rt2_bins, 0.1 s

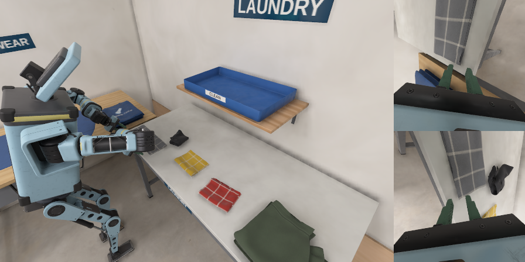R 405 -109 47, 64 0 -77, 77 0 64, 30. L 399 216 49, 62 -1 -78, -78 0 -62, 30. Base. Camera 138 -1071 860, 48 65 -59, 78 -62 -6

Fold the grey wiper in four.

0 127 128 134 128 133 128 185 127 129 134 130 131 128 186 128 128 128
